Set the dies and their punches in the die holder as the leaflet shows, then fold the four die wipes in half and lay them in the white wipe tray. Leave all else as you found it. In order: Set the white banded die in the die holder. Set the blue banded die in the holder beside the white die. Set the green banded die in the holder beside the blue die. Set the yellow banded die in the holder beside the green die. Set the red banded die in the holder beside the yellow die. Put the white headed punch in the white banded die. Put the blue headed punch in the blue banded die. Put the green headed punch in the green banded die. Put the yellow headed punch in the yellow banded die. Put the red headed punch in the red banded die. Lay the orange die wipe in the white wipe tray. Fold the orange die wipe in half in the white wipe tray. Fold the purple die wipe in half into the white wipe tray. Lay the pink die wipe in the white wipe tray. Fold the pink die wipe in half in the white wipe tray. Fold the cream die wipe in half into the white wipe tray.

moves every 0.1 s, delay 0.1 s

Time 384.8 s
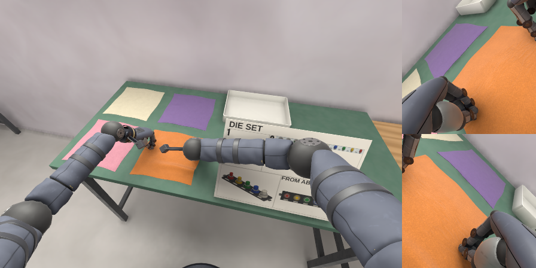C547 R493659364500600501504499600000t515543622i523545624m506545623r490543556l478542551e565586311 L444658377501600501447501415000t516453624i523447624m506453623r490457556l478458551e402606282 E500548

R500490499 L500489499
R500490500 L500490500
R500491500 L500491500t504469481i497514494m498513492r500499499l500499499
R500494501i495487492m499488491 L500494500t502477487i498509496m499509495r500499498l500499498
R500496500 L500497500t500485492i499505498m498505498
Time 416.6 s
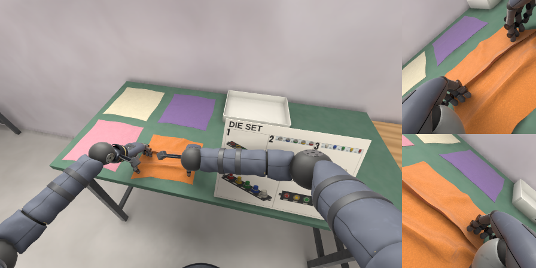C547 R490659356493600503509498600083t515496625i521592626m504595625r487591621l473592608e567592307 L441659357507600500463503407069t515494624i521410625m504410625r487410621l472408608e392609264 E500548

R501493502t500499500i500506500m500504500r500507500l500506497 L501489502t500501500
R500490502i500504500m500501500r500505500l500504498 L501486502i500501500m500501500l500501500
R500491502t500501500i500498500m500498500r500497500l499500500 L501488503
R500495502t500510501i500491500m500495500r500493500l499498501 L500493504i500502500m500502500r500501500
R500498502t500503499i500497499m500497500r500498500l499502499 L501498505m500501500
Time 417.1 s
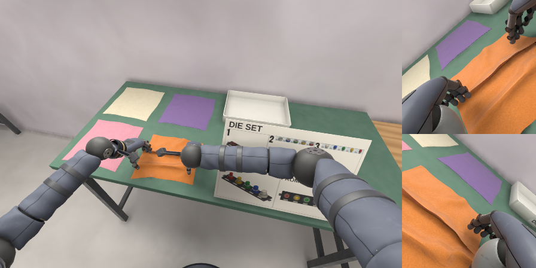C547 R491656357493600503509497600081t515498625i521593626m504595625r487593621l472592608e568591308 L442653359507600500463503407068t514495624i521411625m504411625r487410621l472409608e391608266 E500548

R501500502t500501499i500499500m500497500r500501500l500503499 L501500505t501499500l500501501
R501500502t500499499i499500500m500497500r500500501l500501500 L502500505i500501500m500501500r500502500
R501499501i500497500m500499500r500496500l500498501 L502499506t500498500r500501500
R500499501t501513501i500491500m500497500 L502499506i500502500m500502500r500502500
R500500502t500504500i500497500m500496500 L501500506i500501500m500501500
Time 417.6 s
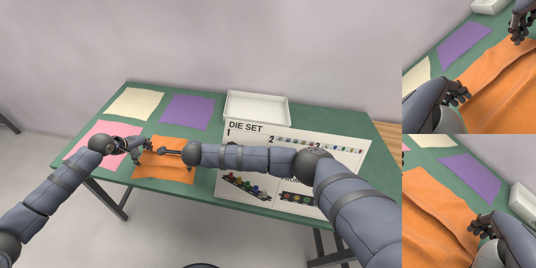C547 R491655358493600503509497600073t515502625i521588625m504592625r487590622l472591609e568591308 L442653362507600500463503407065t515493624i521413625m504413625r487412621l472410609e393608268 E500548

R500500503t500503500i500497500m500495500r500496500l500497501 L501500506t500496500i500502500r500502500l500501500
R501499503t500500499i500499500m500495500r500496500l500497500 L501500506t500498500m500501500r500501500l501500500
Rt500502500i500496500m500495500r500495500l500496500 L502500506t500496500i500502500r500501500l500502500
R501500502t500503500i500496500m500495500r500496500l500497500 L502500506t500499500r500501500l500501500
Rt500504500i500495500m500495500r500495500l500496500 L501500506t500497500i500502500m500501500r500502500l500502500
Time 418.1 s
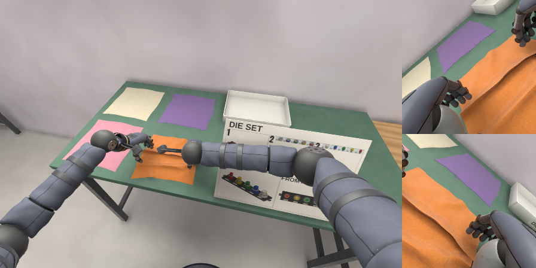C547 R491655359493600503509497600061t515508625i521583625m504584625r487584621l473586609e568590308 L443653365507600500463503407060t515490624i521415625m504414625r488414621l472413609e395608271 E500548

R500501502t500505500i500496500m500495500r500495500l500496500 L501500506t500500501i500501500r500501500
Ri500495500m500495500r500495500l500496500 L502499506i500501500m500503500r500502500l500502500
R500501501t500504500i500496500m500495500r500496500l500496500 L501500506i500501500m500501500r500501500l500501500
R501500501t500504500i500495500m500495500r500495500l500496500e499497502 L501501506t500498500r500502500l500501500
R501501501t500504500i500496500m500496500r500496500l500496500 L501501505t501490499i500505500m500501500r500502500l500501500
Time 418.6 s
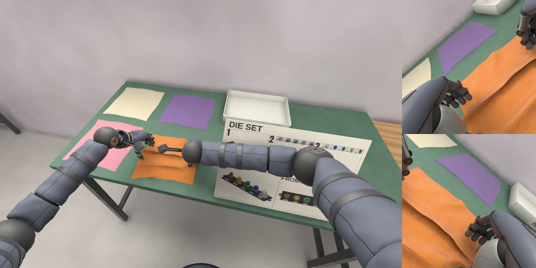C547 R491656360493600503509497600048t515514625i521577625m504576625r488577622l473579609e568590308 L444653368507600500463503407058t515489625i521417625m504416625r488416621l472414609e397608274 E500548

R501503502t500504500i500496500m500497500r500496500l500496500 L501505504t500500499i500502500
R501507502t500505500i500497500m500497500r500497500l500497500 L501510503t500491499i500507500m500506500l500501500
R500509501t500505500 L501512502t500504500i500499500m500502500
R500508500i500498500m500499500r500495500l500495500 L500511500
R500506500t500512498i500493499m500496499r500493500l500493500 L500508499t500505500
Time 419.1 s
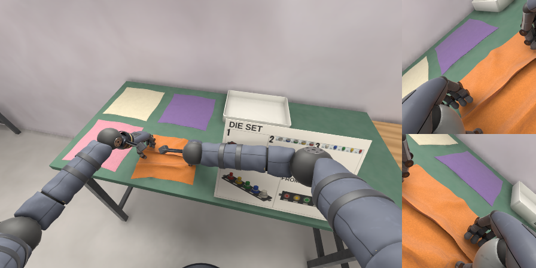C547 R492659361493600503509498600037t515520625i521572625m504572625r488572622l472574609e567591308 L444658370507600500463503407051t515485624i521420625m504419625r488418621l472416609e399609274 E500548

R500504500t500501500i501500500m499500500r500501500l500501500 L500506499
R501503500t500501500i500502500m500501500l500503500 L500503500
hold
hold
R501503501
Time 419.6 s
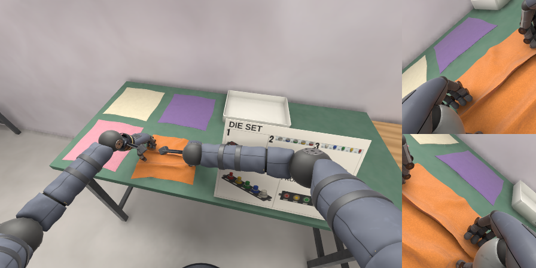C547 R491659361493600503509498600036t515521624i521572625m504572625r488573622l472574609e567591308 L444659370507600500463503407054t515487624i521419625m504418625r488418621l472416609e399610275 E500548

hold
L500502501
R501504501 L500503501t500501501
hold
Rt500501500 L500504500
Lt499501500
Rt500502500
R501505501
hold
hold
Lt500501500
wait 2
L500505501
Rr500496500l500497500 Lt500500499r500505500l500504500
Rt501511498i500495499m500498500r500494500l500495500 L499505500t501488499i500506500m500503499r500507500l500506500
Rt501519495i500491498m500495499r500495500 Lt502477497i500512499m500506499
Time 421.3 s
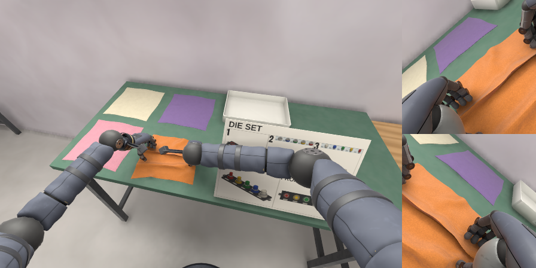C547 R491659361493600503509498600036t515521624i521572625m504572625r488571622l472573609e566592308 L444659370507600500463503407054t515488624i521419625m504419625r488420622l472418609e400610275 E500548

R501506501t502525493i500488497m500494498 Lt502470494i500515498m500509498l500503500
Rt502526492i500488497m500492498r500498500l500498500 L501505502t502467492i500515497m500510499r500503500l500504500
Rt501514495m500493499r500497500l500497500 Lt501480495m500509499r500506500l500507500
Rt500503500i500497500r500496500l500496500 Lt500498501i500505500r500509500l500509500
R500505497t499496503i500499501m500497501r500497500l500496500 Lt499507504i500501501m500505501r500509500l500508500
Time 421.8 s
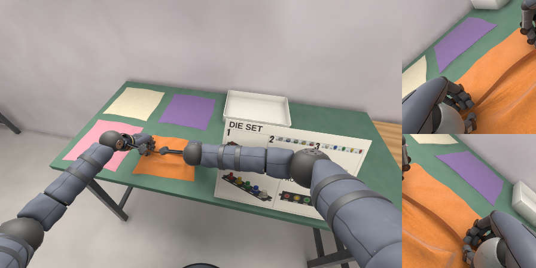C547 R491660361493600504509497600003t517546618i521560623m504567623r488565621l472568609e566592307 L444660370507600501463503407007t517456618i521437623m504430623r488428622l472426609e400610274 E500548

Rt499493503i500501501r500497500l500496500 L499504498t499509504i500499501r500507500l500507500
Rt499492503i500502501r500497500 Lt499508503r500505500
R500506498t499493503m500497501r500497500l501497500 Lt499521503i500487501m500492501r500489500l500489500
R500500501500500500500t499493502i500502501 L500501501500500500500m500491501r500489500l500488500
Lt499521502m500489501r500489500l500489500
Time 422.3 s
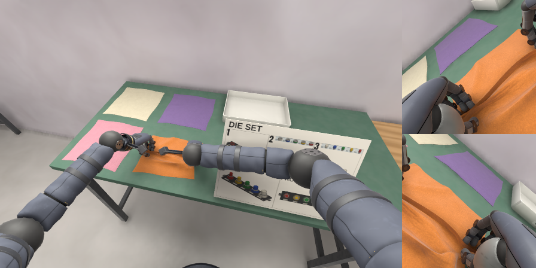C547 R491660362494600505509496600010t516539622i521561624m504566624r488561622l472563609e566592308 L444660371507600502463504407023t516468623i521430625m504429624r488431622l472428610e400610275 E500548

Rt500497501r500499500l500499500 Lt499518502m500494501r500495500
Rm500499500 L499502498t499516501m499500500
Lt499514501m500502500
Rt500498501 Lt499512500m500503500
hold
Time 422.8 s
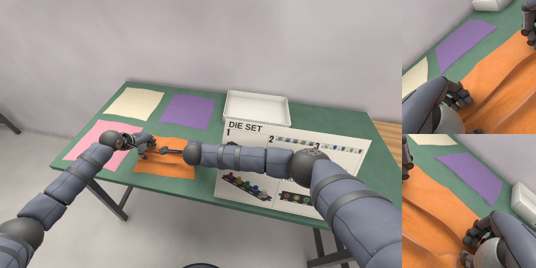C547 R491659362494600505509496599012t516537623i521562625m504565625r488560621l472561609e566592308 L444659371508600502463504407046t515484624i521424625m504422625r488423622l472422610e400610275 E500548

R500502499t500497501r500499500 Lm500501500
Rt500496501
Lt500506500
Rt500495501 Lt500501501m500501500r500501500
R499503499i500501500r500501500l500501500 Lt500496500i500502500m500502499r500506500l501505500
R499504499t499494502i500501501r500504500l500503500 L499504499t500498500i500500501m500501500r500501500l501500500
R499505499t499493502i500502501m500500501r500506500l500505500 Lt500493499i500502500m500502499r500505500l500505500
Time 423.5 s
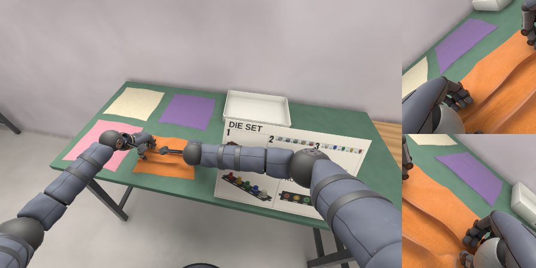C547 R491660362494600505509496599013t516536623i521563625m504564625r488559621l472562609e566592308 L444659371507600501463504407045t515485625i521425625m504425625r488426622l472424610e400610275 E500548

Rl500505500 L500505500t501485498i500507499m500504499r500503500l500504500
R499506499t500491502 Lt500498500i500499500m500499500r500498500l500498499
Rt500490502 Li500498500
Rt500489502 Lm500497501
R499507499t500492502i500499500r500498500l500497500 L500504501t500496500i500502500m500503500r500502500l500502500
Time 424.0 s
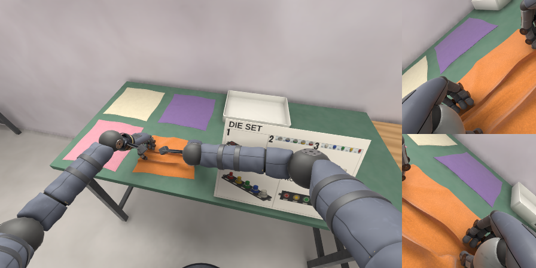C547 R491660363494600505509495599014t515535623i521564626m504564625r488565621l472567609e566592308 L444659371507600501463504407043t515483624i521425625m504425625r488425622l473423609e400610275 E500548

Rt500499501i500497499m500499500r500494500l500493500 Lt500491499i500504500m500502500r500505500l500506500
Rt501505499i500494498m500499499 Lt500496500i500501500m500502500r500503500l500503500
R499506498t501509498i500493498m500497499 Lt501489499i500504500m500502500r500504500l500504500
Rt501507498 Lt502476495i500510498m500506499r500503500l500503500
Lt500496500i500501500m500501500r500501500l500501500
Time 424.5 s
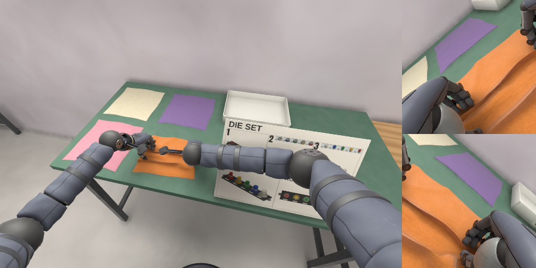C547 R491660363494600505509496599006t516540622i521558624m504564624r488559621l472560609e566592308 L444659371507600501463504407039t515482624i521429625m504428625r488429622l472427609e400610275 E500548

R500506500t500500501i500500501r500499500 Lt501486497i500506499m500504499r500504500l500504500
Rt500497501i500501501m500499501l500499500 Lt499511502i500494501m500497501r500497500l500497500
Rt500498501m500499501r500498500 L500503500t499506502i500499501m500500501r500500499l500500501
Rt500501500i500499499m500497500l500498500 Lt500500501i500500501r500503500l500503500
Rt500499501i500499500 L500505500t501490498i500507498m500503499
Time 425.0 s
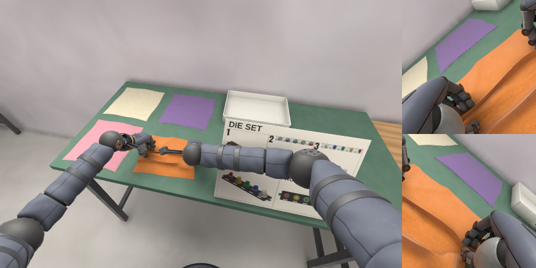C547 R491660363494600505509495599004t516541622i521558625m504562624r488557621l472559609e566592308 L444660371508600502463505407026t516471623i521431625m504430625r488430621l472428609e400610275 E500548

Rt500498501m500498501r500499500 Lt501484495i500511497m500505498r500505500l500505500
Rt500499500m500498500 Lt501483495m500506498r500503500l500503500
Rt500505498i500496498m500495499r500499500l500499500 Lt502477491i499511497m500507498
R500507498t501507497i500495498 L500504500t502482492i499511497m500508499r500502500l500502500
Lt501487494i500510497r500502500l500503500
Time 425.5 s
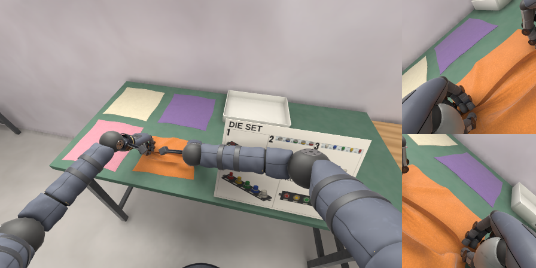C547 R491660362494600505509495599002t516542622i521556624m504561624r488556621l472558609e566592308 L444660371507600502463505407001t517455619i521440623m504437623r488437621l472434609e400610275 E500548

R500506498t501509497i499495499 L499504499t501493498i500508498m500503500r500503500
Rt501510496i499494498m500495499 L499505499t500498500i500506499m500502501r500504500l501504500
Rt501512495i499493497m500494499
Rt502519491i500488495m501492498 Lt500495499i500508498m500503500r500503500l500503500
Rt503521489i500487494m501491497 Lt501492497i500509497m500504499r500502500
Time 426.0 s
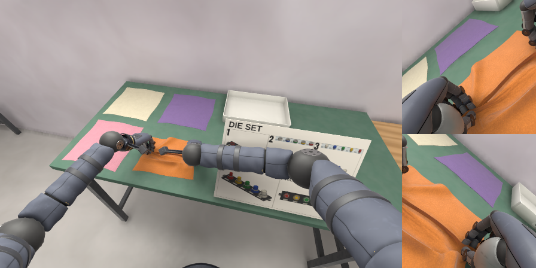C547 R491660363494600506509495599001t516543621i521557624m504561624r488556621l472557609e566592308 L444660371508600503463505407000t516455620i521440624m504440624r488441622l473439609e400610275 E500548

Rt504526486i499484493m501490497 Lt502481491i499515495m500507498
Rt504526485i498483492r500499500 Lt503478488i499518493m500508497r500501500l500501500
Rl500499500 Lr500501500
Rt504526485i499481492m500492497r500499500 Lt503478487i499520492m501508497r500502500l500502500
R501506499 Lt503478487
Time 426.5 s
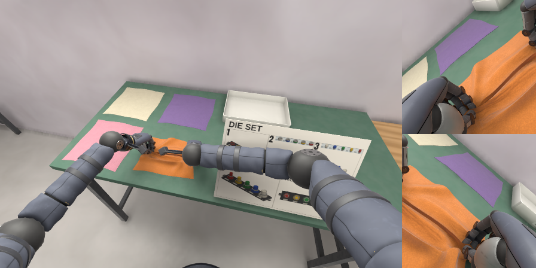C547 R491660363493600505509495599000t514546620i519558624m505557623r488554621l472557609e566592308 L445660371508600503463505407000t517452619i522440625m504442623r488443622l472441609e400610275 E500548

Lr500502500
R502507499r500499500l501499500 Ll501501500
Lt503478487i497521492m500508497
Ri504480492
Lt503477487r500501500l500501500
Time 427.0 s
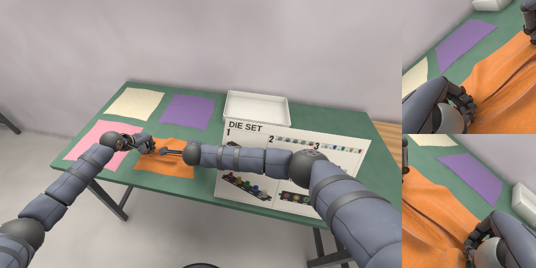C547 R491660363493600505509495599000t513546620i516558624m504557623r488553621l473555609e566592308 L445660371508600503463505407000t516452620i521440625m504443623r488445622l473443609e400610275 E500548

Rm500492497 Li500522491
Rt503526485m500492497l500499500 Lm501508497r500501500l500501500
Rr500499500 Lt504476486r500501500l500501500
Li493519492r500501500l500502500
Lr500501500
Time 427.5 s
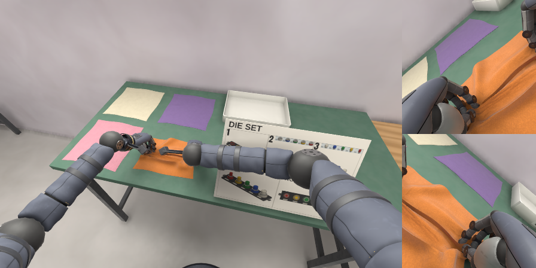C547 R491660363494600505509495599000t517547620i527555624m504556623r488553621l473554609e566592308 L444660371508600503463505407000t517451619i529444624m504443624r488446622l473444609e400610275 E500548

R499506498 L499505499m500509497
L499504499
R499505498 L499503499i493519492
R499502498 L499502500t504477487
R499500498 L498499500r500501500
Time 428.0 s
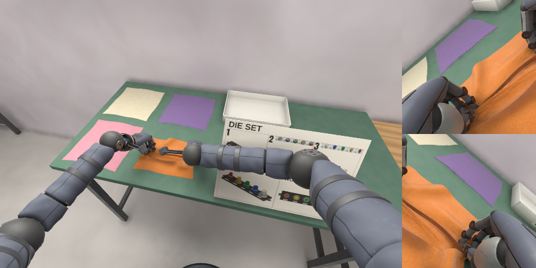C547 R491660362494600505509496599000t517548620i528555624m504555623r488552621l473554609e566592308 L445660371508600502463505407000t515451619i524442625m503443624r488447622l472446609e400610275 E500548

R500497499499500500500m501492497 L498496500i496521491
R500493499l500499500 L499493501499500500500t505476486m502511496l500501500
R501491499499500500500 L499491502i498523490r500501500
R502491500r500499500 L499490502499500501500r500501500
R502491500t503525485 L499490501m502514494l500501500
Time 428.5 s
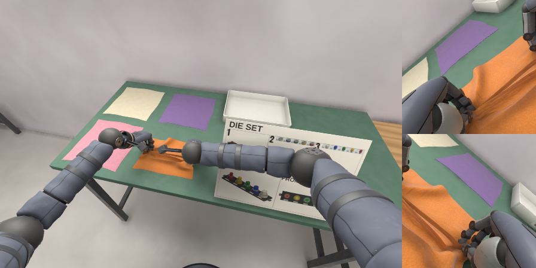C547 R491656361493600503509497600000t517548620i528555624m505555624r488552621l473553609e567591308 L445656371507600500463503407000t511450620i519442626m503441626r488448622l472447609e400609276 E500548

R501491500499501500500 L498491501r500501500
R501493500 L498493502
R501495500 L498494502499500500500t508475486
R501496500 L499495501
Li501524490
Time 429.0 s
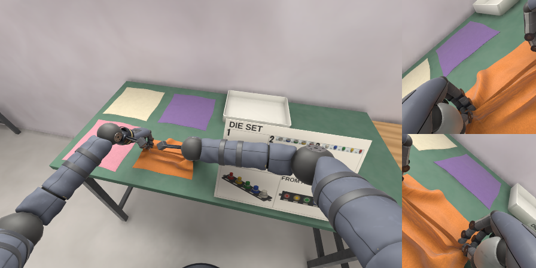C547 R491653361493600502509498600000t517548620i528555624m505555624r488551621l473553609e567590309 L445653371507600499463502407000t511450620i519442626m503441627r488449622l472447609e399608277 E500548

Lr500501500
R501499500 L498499500t508475485l500501500
Li500524489m502515493
hold
hold
hold
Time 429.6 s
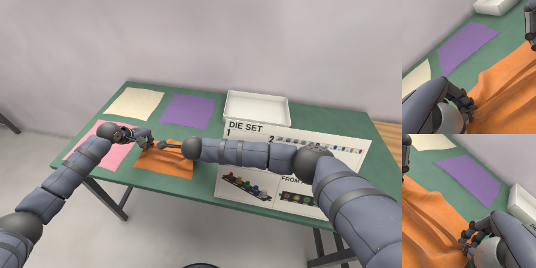C547 R491653361493600502510498600000t517548620i528555624m505555624r488551621l473553609e568589309 L445652371507600499463502407000t514451620i523442626m505441627r488450622l472448609e399608277 E500548

hold
R500498500 L500498500
R500496500 L500496500
R501492499 L500492500
R501488499 L500488500
R500483500e502490505 L500483500501500500500
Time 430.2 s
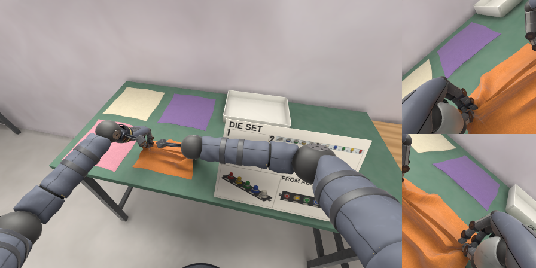C547 R491649361493600503510498600000t517548620i528555624m505555624r488551621l473553609e568588309 L445649371507600499463502407000t514451620i523442626m505441627r488450622l472448609e398607277 E500548

R500480500e502488506 L500480500
R500479500501500499500e503489504 L499478500
R500478500 L500478500
R501479500 L500479500501499500500
R501479501 L500479501
